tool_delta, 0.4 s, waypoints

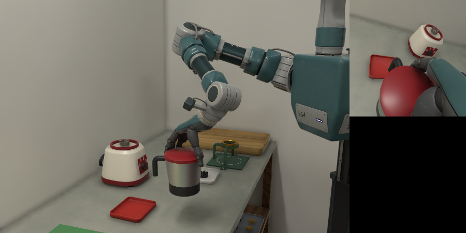R 25 367 1011, -13 99 -11, -63 0 78, 96, tips -1 -7 121, 23 117 119, 4 114 121, -17 108 118, -30 119 91. Base. Camera 579, 0 23 97, 100 0 0

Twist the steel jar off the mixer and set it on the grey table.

R489494569500500500497t500534503i498488505m500488502r501488502l501501498 B500500500
